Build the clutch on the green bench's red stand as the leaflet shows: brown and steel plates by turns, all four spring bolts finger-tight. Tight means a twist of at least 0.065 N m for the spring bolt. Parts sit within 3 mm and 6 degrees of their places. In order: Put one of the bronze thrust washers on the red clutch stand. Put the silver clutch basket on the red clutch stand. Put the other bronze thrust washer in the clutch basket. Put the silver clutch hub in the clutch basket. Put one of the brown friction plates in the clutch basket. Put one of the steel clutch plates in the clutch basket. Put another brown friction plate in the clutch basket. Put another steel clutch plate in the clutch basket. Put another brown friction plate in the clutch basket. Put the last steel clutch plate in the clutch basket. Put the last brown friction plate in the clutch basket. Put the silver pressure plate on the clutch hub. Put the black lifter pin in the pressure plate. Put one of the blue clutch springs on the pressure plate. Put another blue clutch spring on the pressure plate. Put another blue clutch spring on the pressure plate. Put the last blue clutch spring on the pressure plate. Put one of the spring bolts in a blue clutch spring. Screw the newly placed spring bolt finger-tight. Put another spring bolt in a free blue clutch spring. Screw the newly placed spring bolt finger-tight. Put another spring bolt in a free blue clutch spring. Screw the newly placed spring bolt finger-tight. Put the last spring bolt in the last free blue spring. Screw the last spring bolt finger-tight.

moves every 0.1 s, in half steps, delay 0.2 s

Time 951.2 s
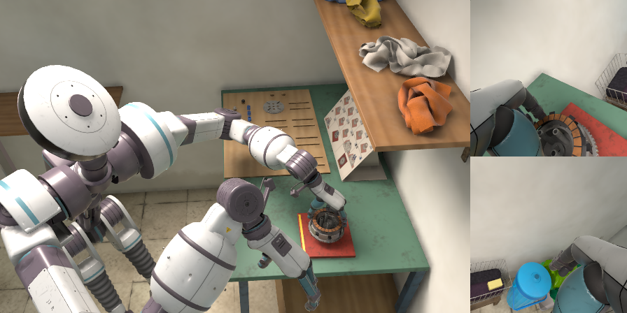C544 R520721378501600500575499434119t521486652i530630654m506630655e425723328 L570809488501600499405501532070t521503654i521382656m508444578e477778589

Lt500497501i500503501
L500502500t499500500i500501500
Lt500501500i500499500
L500502500
Lt500501500i500499500
L500498500t500504500i500497500m500501503
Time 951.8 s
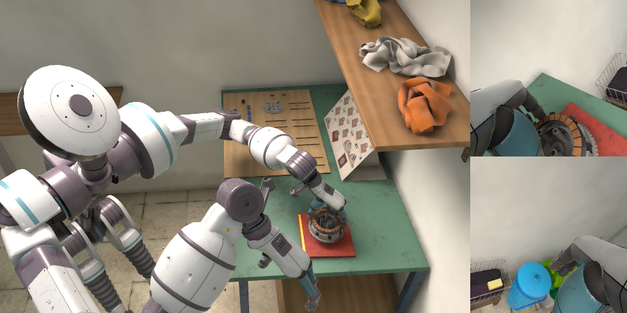C544 R520721378501600500575499434119t521486652i530630654m506630655e425723328 L570809488501600499405501533072t521505654i521381655m508444578e477778589

L500490500t500506499i500494498m500500507
L500482500i500494498m500500507
L500472500m500500507
L500464500m500500506
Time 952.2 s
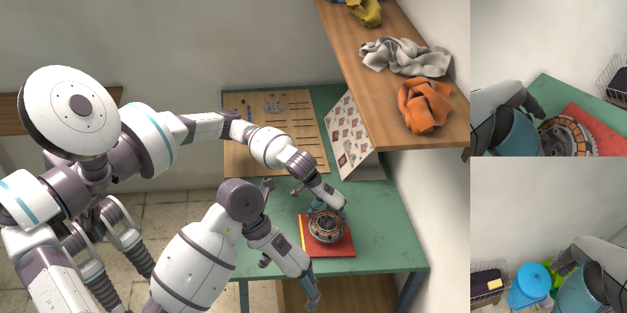C544 R520721378501600500575499434119t521486652i530630654m506630655e425723328 L570809488501600499405501533077t521509653i521378655m509445582e477778589

L500462500m500501506
L501466498t500501500
L500480500m500501503
hold
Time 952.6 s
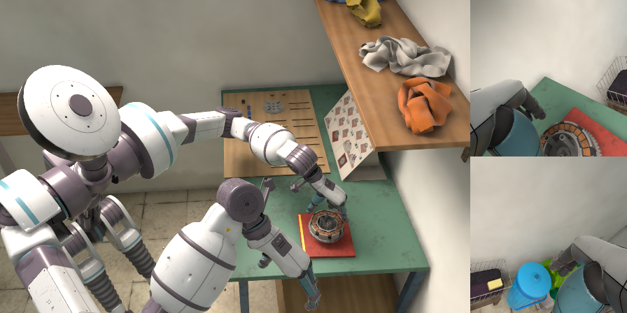C544 R520721378501600500575499434119t521486652i530630654m506630655e425723328 L569802488501600499405501533079t521511653i521378655m508445590e479776589

L500500500
hold
L501500503
L498500512
L496502525
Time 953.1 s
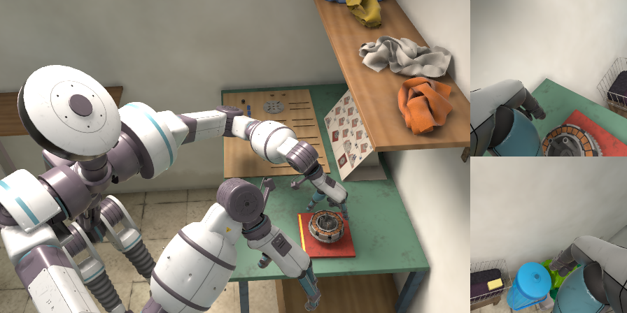C544 R520721378501600500575499434119t521486652i530630654m506630655e425723328 L570800488501600499405501533079t521511653i521378655m508446593e480775589

L491504547499498502500
L487506568499494502500
L484508591500490500500
L481510605502486501500
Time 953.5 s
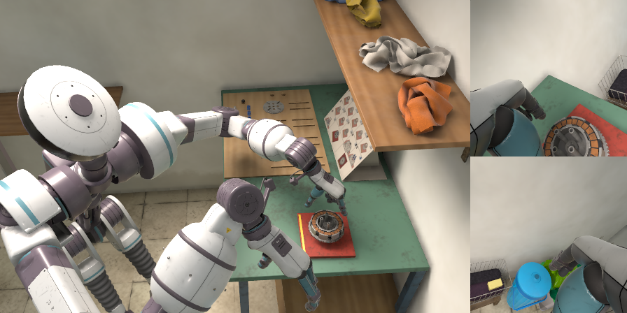C544 R520721378501600500575499434119t521486652i530630654m506630655e425723328 L568800495500600498405501532079t521511653i521378655m508446593e476777591

L481512614502484501500
L480512616502482501500
L480512616502480501500
L480512616502480501500
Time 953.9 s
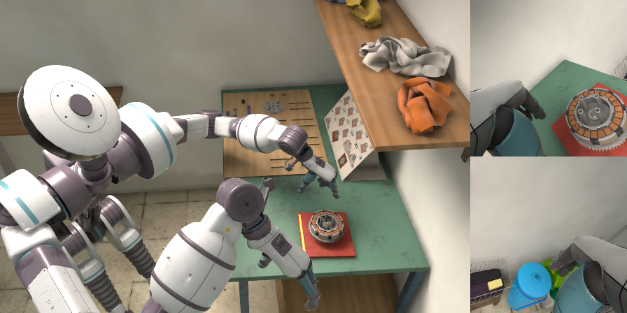C544 R520721378501600500575499434119t521486652i530630654m506630655e425723328 L565802516501600498403501522079t521511653i521378655m508446593e459783595

L480512616502478501500
L480514616502478501500
L481514614502476501500e435504509
L481514614503476499500
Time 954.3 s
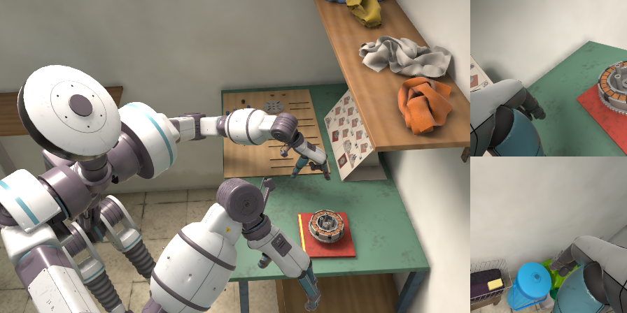C544 R520721378501600500575499434119t521486652i530630654m506630655e425723328 L561804540501600498400501508079t521511653i521378655m508446593e442787597

L481512614503476499500
L480512616502476501500
L481512614502474501500
L481512614502474501500
